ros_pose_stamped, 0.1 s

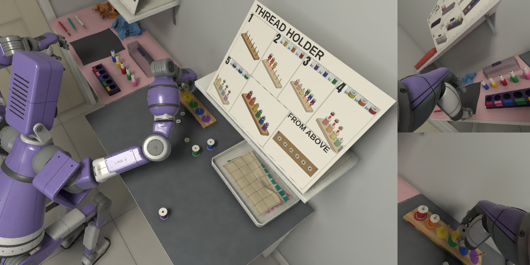R 700 -288 128, 3 -1 -100, 95 -30 3, 22, tips 15 27 125, 21 65 126, 4 62 125, -13 58 122. L 519 245 202, 34 3 -94, -94 -9 -34, 40, tips 15 -19 124, 21 -74 126, 4 -74 125, -13 -74 122. Base. Camera -9 -814 1081, 47 31 -83, 55 -84 0
right_pose: {position: {x: 0.6996, y: -0.2877, z: 0.1280}, orientation: {x: 0.806, y: 0.591, z: 0.010, w: 0.013}}
right_gripper: {position: 0.0218}
right_thumb: {thumb_x: 0.0154, thumb_y: 0.0269, thumb_z: 0.1246}
right_index: {index_x: 0.0207, index_y: 0.0653, index_z: 0.1260}
right_middle: {middle_x: 0.0036, middle_y: 0.0622, middle_z: 0.1251}
right_ring: {ring_x: -0.0126, ring_y: 0.0578, ring_z: 0.1218}
left_pose: {position: {x: 0.5194, y: 0.2451, z: 0.2017}, orientation: {x: -0.727, y: 0.664, z: -0.117, w: 0.129}}
left_gripper: {position: 0.0400}
left_thumb: {thumb_x: 0.0147, thumb_y: -0.0192, thumb_z: 0.1242}
left_index: {index_x: 0.0212, index_y: -0.0741, index_z: 0.1255}
left_middle: {middle_x: 0.0042, middle_y: -0.0742, middle_z: 0.1251}
left_ring: {ring_x: -0.0126, ring_y: -0.0744, ring_z: 0.1220}
base: {forward: 0.0000, left: 0.0000, turn_left: 0.000}

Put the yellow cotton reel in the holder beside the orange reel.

right_pose: {position: {x: 0.7200, y: -0.2768, z: 0.1260}, orientation: {x: 0.801, y: 0.598, z: 0.010, w: 0.013}}
right_gripper: {position: 0.0067}
right_thumb: {thumb_x: 0.0153, thumb_y: 0.0361, thumb_z: 0.1224}
right_index: {index_x: 0.0203, index_y: 0.0580, index_z: 0.1244}
right_middle: {middle_x: 0.0039, middle_y: 0.0586, middle_z: 0.1236}
right_ring: {ring_x: -0.0126, ring_y: 0.0585, ring_z: 0.1219}
left_pose: {position: {x: 0.5193, y: 0.2451, z: 0.2018}, orientation: {x: -0.727, y: 0.664, z: -0.118, w: 0.129}}
left_gripper: {position: 0.0398}
left_thumb: {thumb_x: 0.0148, thumb_y: -0.0196, thumb_z: 0.1242}
left_index: {index_x: 0.0211, index_y: -0.0734, index_z: 0.1255}
left_middle: {middle_x: 0.0042, middle_y: -0.0735, middle_z: 0.1250}
left_ring: {ring_x: -0.0126, ring_y: -0.0741, ring_z: 0.1220}
base: {forward: -0.0001, left: -0.0001, turn_left: 0.000}
